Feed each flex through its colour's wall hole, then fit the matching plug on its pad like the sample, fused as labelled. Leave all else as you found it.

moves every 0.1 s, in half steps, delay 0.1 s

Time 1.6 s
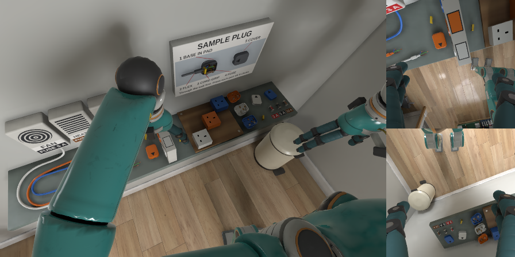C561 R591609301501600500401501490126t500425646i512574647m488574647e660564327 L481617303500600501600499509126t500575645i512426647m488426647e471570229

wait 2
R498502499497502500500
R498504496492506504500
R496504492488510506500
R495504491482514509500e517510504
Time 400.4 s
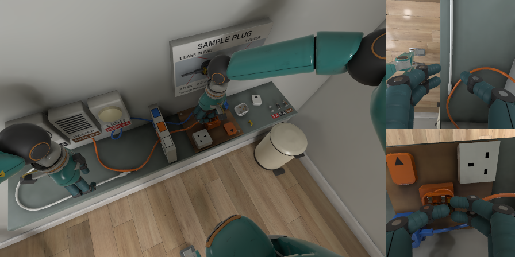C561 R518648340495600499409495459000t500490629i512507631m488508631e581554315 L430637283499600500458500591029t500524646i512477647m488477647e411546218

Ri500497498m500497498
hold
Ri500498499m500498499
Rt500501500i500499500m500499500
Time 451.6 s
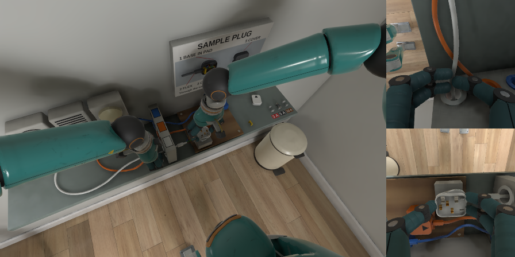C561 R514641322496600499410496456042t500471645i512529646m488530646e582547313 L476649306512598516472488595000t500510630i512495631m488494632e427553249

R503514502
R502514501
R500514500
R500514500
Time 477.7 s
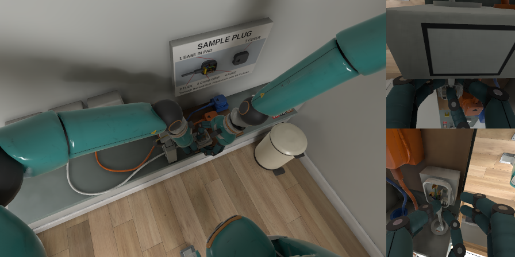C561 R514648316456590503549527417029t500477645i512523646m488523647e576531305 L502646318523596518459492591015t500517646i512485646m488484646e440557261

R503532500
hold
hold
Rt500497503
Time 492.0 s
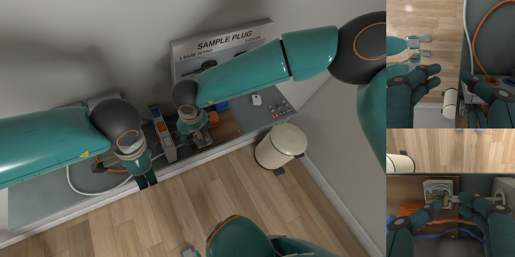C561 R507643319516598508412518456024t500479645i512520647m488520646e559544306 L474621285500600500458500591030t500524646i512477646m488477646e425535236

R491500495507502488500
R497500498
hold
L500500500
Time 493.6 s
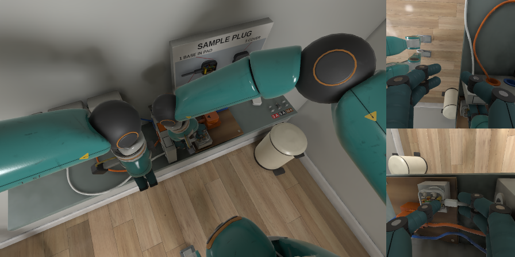C561 R504646318528595515414531460026t500476644i512520647m488520646e549549301 L474621285500600499458500591030t500524646i512477646m488477646e425535236

R504530501t500505503
R504516501t500505503
R503498500t500506503
R502484501
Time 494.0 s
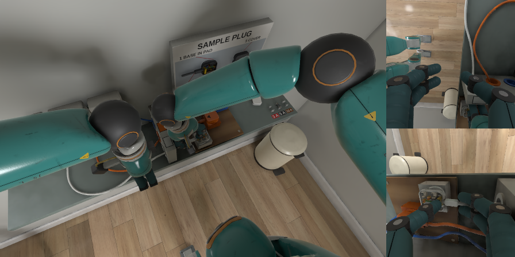C561 R505646318528595514414531460025t500478646i512520647m488520646e549548301 L474621285500600499458500591030t500524646i512477646m488477646e425535236

R508472503t500507500i500496500m500496500
R534462519498500506500t500504498m500495500
R562462534497500508500t500502498i500499500m500499500
R587478545495500509500t500500499i500498500m500497500
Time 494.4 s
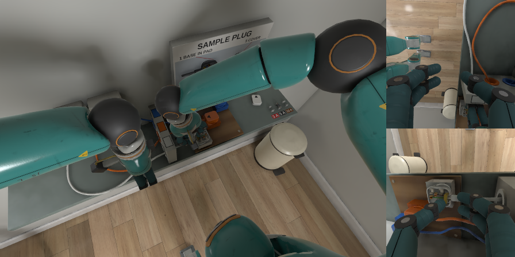C561 R507641320526596513413529460016t500484647i512517647m488518647e554544303 L474621285500600500458500591030t500524646i512477646m488477646e425535236

R597492551495500509500
R600504554495500509500m500498500
R598508554495500509500
R597512551495500509500
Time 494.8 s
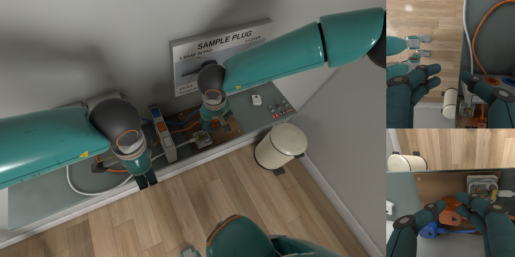C561 R527638330519598510411521459014t500484646i512516647m488515647e576538309 L474621285500600500458500591030t500524646i512477646m488477646e425535236

R598514550495500506500
R599516552495500506500
R599514552497500508500
R599514552497500508500e592530499
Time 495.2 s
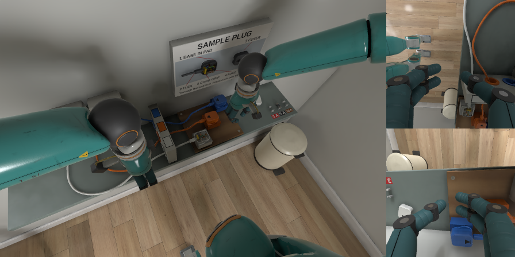C561 R548640342512599506410514458014t500484646i512516647m488515646e597540311 L474621285500600500458500591030t500524646i512477646m488477646e425535236

R599514552497500508500e588534495
R599516552495502509500
R597516551495502509500
R597514551497500508500
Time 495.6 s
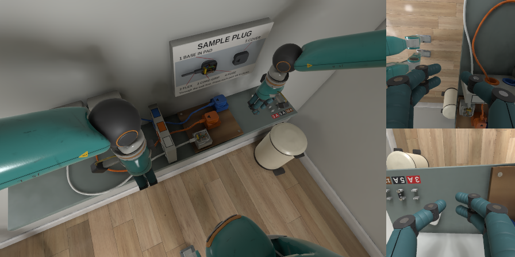C561 R569643353506600503409506458014t500484646i512516647m488515646e616547310 L474621285500600500458500591030t500524646i512477646m488477646e425535236

R596514550497500508500
R585514544498500506500
R567510535499500504500
R536504518
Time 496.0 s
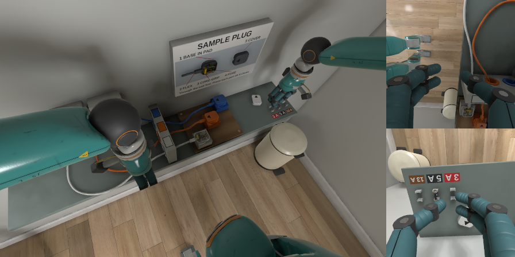C561 R589646363499600500409500458014t500484646i512516647m488515646e627553308 L474621285500600500458500591030t500524646i512477646m488477646e425535236

R511502506
R499500502500500500500
hold
hold
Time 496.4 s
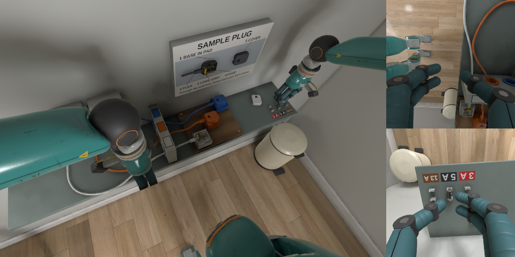C561 R594646366498600500409498458014t500484646i512515647m488515646e628555308 L474621285500600500458500591030t500524646i512477646m488477646e425535236

hold
hold
R497502500
hold
hold
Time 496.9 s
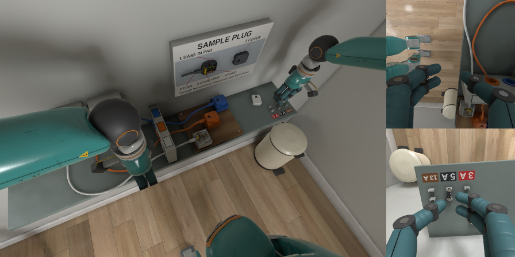C561 R594647366498600500409499458014t500484646i512515647m488515646e628555308 L474621285500600500458500591030t500524646i512477646m488477646e425535236

hold
R501516498498498499500
R503532500
R503534500
R503528500
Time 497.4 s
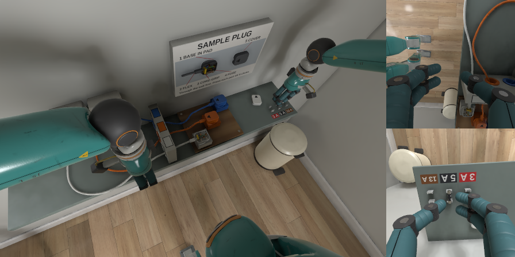C561 R594650366499600499409499458014t500484646i512515647m488515646e627557309 L474621285500600500458500591030t500524646i512477646m488477646e425535236

R501522498
R501518498
hold
R499504502
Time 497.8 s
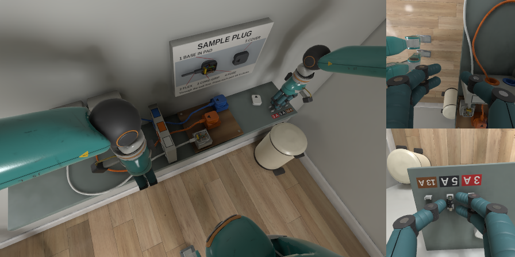C561 R594655366499600499409499458014t500484646i512515647m488515646e627559310 L474621285500600500458500591030t500524646i512477646m488477646e425535236

Rt500505500i500496500m500496500
Rt500506500i500495500m500495500
Ri500495500
Rt500506500i500494500m500495500
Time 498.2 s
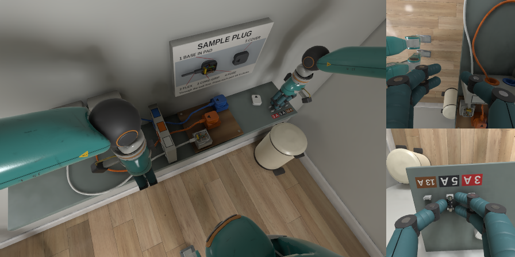C561 R594655366499600499409499458008t500487646i512513647m488513647e626559310 L474621285500600500458500591030t500524646i512477646m488477646e425535236

Rt500502500i500499500m500499500
R501500498t500504498i500497499m500497499
Rt500506497i500496498m500496498
Rt500508497i500494498m500494498
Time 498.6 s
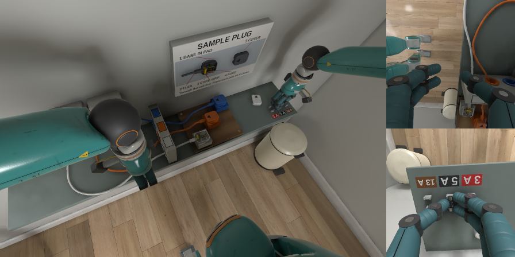C561 R594655366499600500409499458005t500490646i512511647m488511647e626559310 L474621285500600500458500591030t500524646i512477646m488477646e425535236

R500500500i500494498
R500494500t500506498
R500488500
R500474500
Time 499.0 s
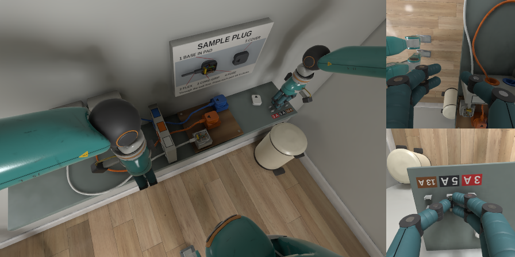C561 R594655366499600499409499458001t500492646i512510647m488510647e627559310 L474621285500600500458500591030t500524646i512477646m488477646e425535236

R498466499
R500476500
R500492500
hold
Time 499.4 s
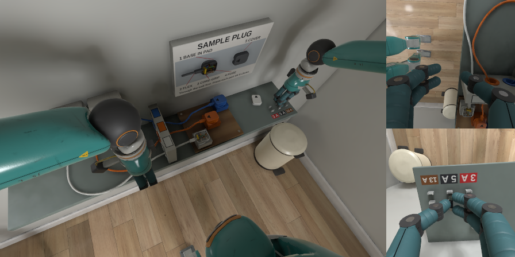C561 R594649366499600500409499458001t500491646i512510647m488510647e628556308 L474621285500600500458500591030t500524646i512477646m488477646e425535236

hold
R473496486500484500500e490490503
R445492469500468500500e486482502
R431490461500462500500e483482502
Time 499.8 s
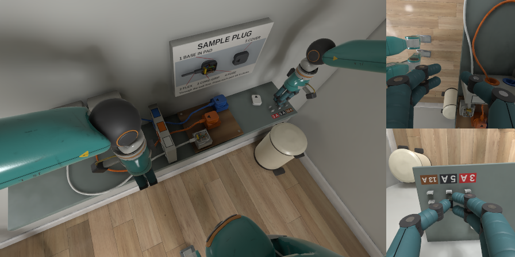C561 R590649364499600499413499450001t500491646i512510647m488510647e626554309 L474621285500600500458500591030t500524646i512477646m488477646e425535236

R434490461500462500500
R434490464500464500500
R434492464500464500500
R433492462499462502500
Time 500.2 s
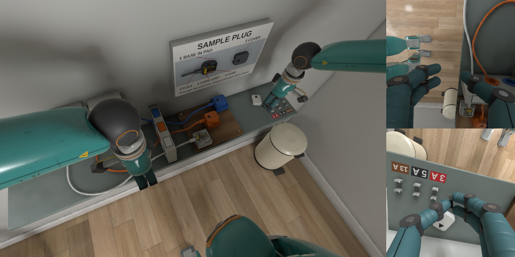C561 R578647356499600500428499431001t500491646i512510647m488510647e623552309 L474621285500600500458500591030t500524646i512477646m488477646e425535236

R433490462499462502500
R436490462500464500500
R434490464502464501500
R434492464499464502500e463488509
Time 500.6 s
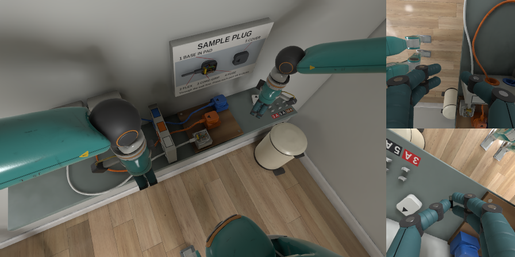C561 R563645348499600499450499413001t500491646i512510647m488510647e618550311 L474621285500600500458500591030t500524646i512477646m488477646e425535236

R434490464499464502500
R434490461500462500500
R433488462502462501500
R433490462499464502500
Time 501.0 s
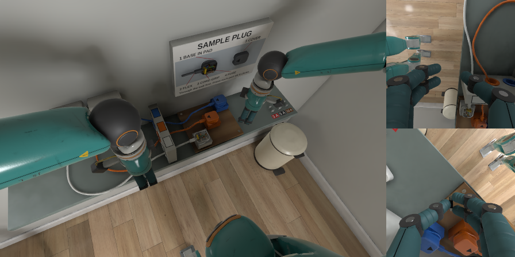C561 R549643340499600499476499403001t500491646i512510647m488510647e610548313 L474621285500600500458500591030t500524646i512477646m488477646e425535236

R436492462499464502500
R436492462500462500500
R433490462502462501500
R434490464502464501500
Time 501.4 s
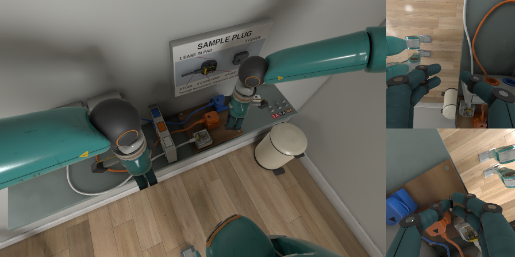C561 R535641332499600499504499400001t500491646i512510647m488510647e600548314 L474621285500600500458500591030t500524646i512477646m488477646e425535236

R434490464500464500500
R438492466500464500500
R442496467499468502500
R460512476500478503500e461506497
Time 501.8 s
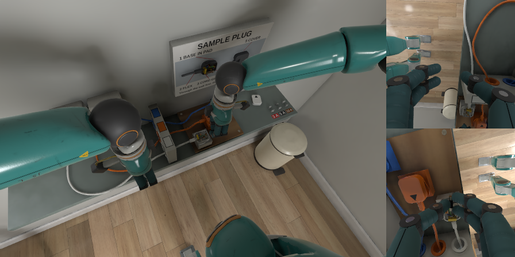C561 R520638323499600499534499406001t500491646i512510647m488510647e586549315 L474621285500600500458500591030t500524646i512477646m488477646e425535236

R479526488502488501500e472510501
R491520495
hold
R500498500
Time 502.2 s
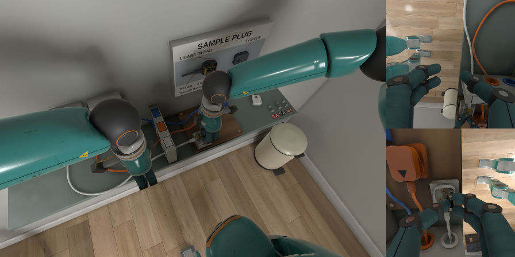C561 R515642320499600499541500409001t500491646i512510647m488510647e583550315 L474621285500600499458500591030t500524646i512477646m488477646e425535236

hold
hold
hold
R500506500498498499500
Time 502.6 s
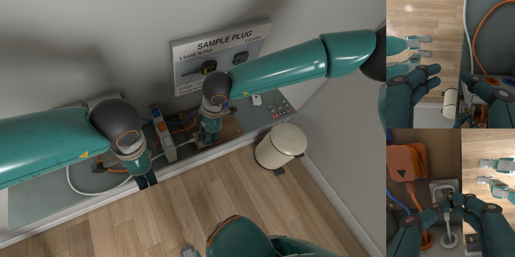C561 R515642320498600499541500409001t500491646i512510647m488510647e583550315 L474621285500600500458500591030t500524646i512477646m488477646e425535236

R501510498498496499500
R501510498498496499500
R502506501
R502504501
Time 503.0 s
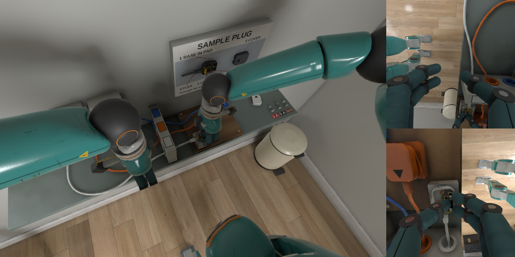C561 R515644320499600498543499410001t500491646i512510647m488510647e582552315 L474621285500600500458500591030t500524646i512477646m488477646e425535236

R500502500t500504498i500496498m500496498
Rt500501500i500499500m500499500
Rt500499500i500501500m500501500
Rt500498500i500503500m500503500
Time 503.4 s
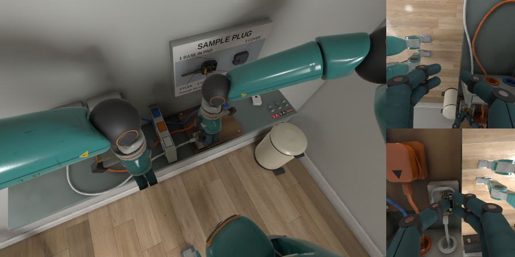C561 R515644320499600498543499410002t500490646i512510647m488510647e582552315 L474621285500600500458500591030t500524646i512477646m488477646e425535236

Rt500497500i500504500m500504500
Rt500496500i500504500m500504500
Rt500496500i500502500m500502500
hold
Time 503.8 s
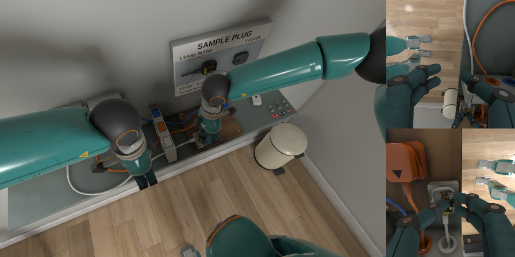C561 R515644320499600498543499410010t500487646i512514647m488514647e582552315 L474621285500600500458500591030t500524646i512477646m488477646e425535236

R500498500t500496500i500502500m500502500
R501492498502500501500t500490500i500509500m500509500
R502488494506500502500t500491499
R506492489515500504500
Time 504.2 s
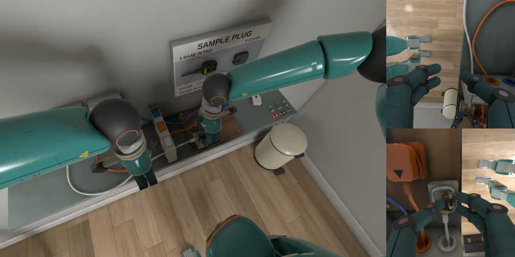C561 R515643320499600499543500410021t500480646i512518647m488518647e583551315 L474621285500600500458500591030t500524646i512477646m488477646e425535236

R507500485519500508500
R508504481521500509500t500499500
R508504481524502509500
R508504481524502509500
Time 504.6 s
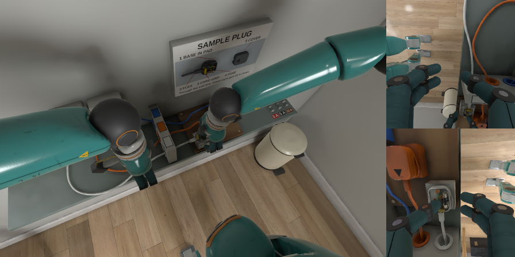C561 R517643317493598517542518411030t500476645i512523647m488523647e584545313 L474621285500600500458500591030t500524646i512477646m488477646e425535236

R508504481519500508500
R504502488512500504500
hold
R500500500500500500500
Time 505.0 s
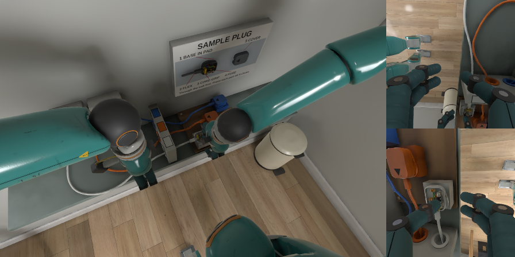C561 R518643314489596526541528413030t500476645i512523647m488523647e583543312 L474621285500600500458500591030t500524646i512477646m488477646e425535236

hold
hold
R502510501e496502499
R503522500502500501500e493508502
R503526500e493514505
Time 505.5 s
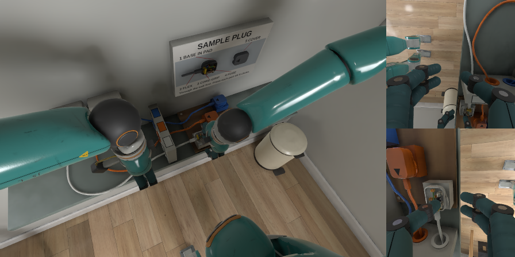C561 R518644314489596526541528413030t500476645i512523647m488523647e583543312 L474621285500600500458500591030t500524646i512477646m488477646e425535236

R501530498e494520508
R501534498e491522508
R503538500e491524508
R504538498e491524508
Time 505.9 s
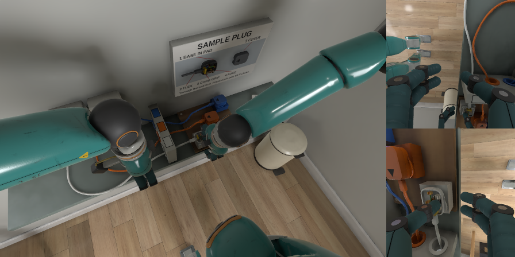C561 R518647315487595528540531414031t500475644i512523647m488523647e582545312 L474621285500600500458500591030t500524646i512477646m488477646e425535236

Rt500503502e495520506
Rt500504502
hold
R507530495t500505503
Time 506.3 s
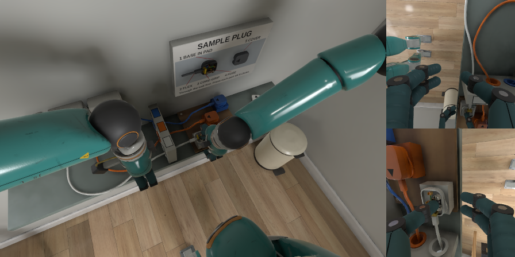C561 R518648315486594530540533414033t500473644i512523647m488523647e581546313 L474621285500600500458500591030t500524646i512477646m488477646e425535236

R505512497t500506503
R507492498
R506476499t500507501
R506464502494502498500t500503500i500504500m500504500e515472491
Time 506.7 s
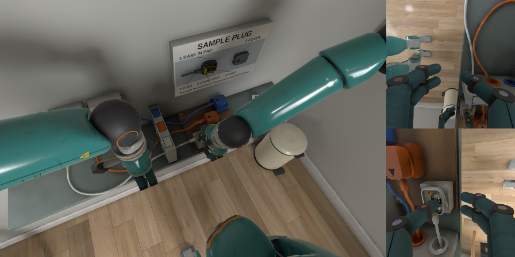C561 R518647315487595528540531414033t500473647i512523647m488523647e582545313 L474622285500600499458501591030t500524646i512477646m488477646e425535236

R516472515496516502500t500493500i500509500m500509500e521478493
R529492528495530503500t500490499
R534504537493536502500t500491499
R535506540493536502500t500495499
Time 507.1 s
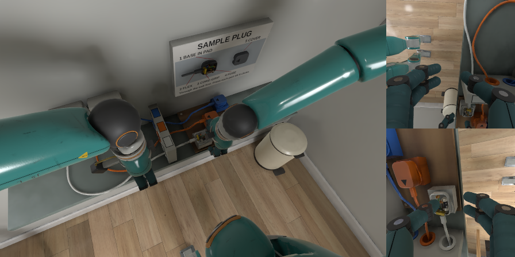C561 R522642317490596526530528409041t500472647i512530647m488529647e587541312 L474621285500600500458500591030t500524646i512477646m488477646e425535236

R537506540495538503500t500498499
R537506537493538505500t500499499
R536506538493536505500
R536508538493536502500e523504500
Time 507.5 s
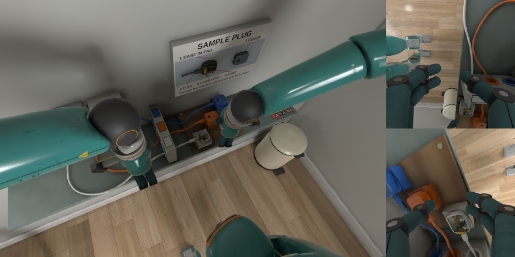C561 R529643326494597524503524403048t500467646i512532647m488532647e594543313 L474621285500600500458500591030t500524646i512477646m488477646e425535236

R536506538493538502500
R534504537495538503500
R536508536495538503500
R536506538495536503500
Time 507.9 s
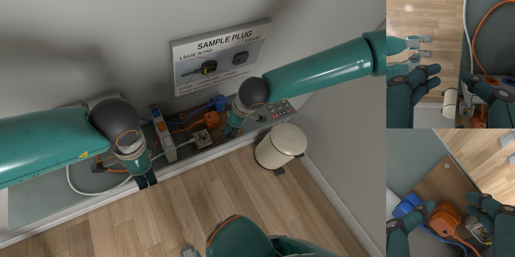C561 R537644334498598521475519405048t500467645i512532647m488532647e600545313 L474621285500600500458500591030t500524646i512477646m488477646e425535236

R536506538495536503500
R536504538495536503500
R536506536495536503500
R536506538495538503500
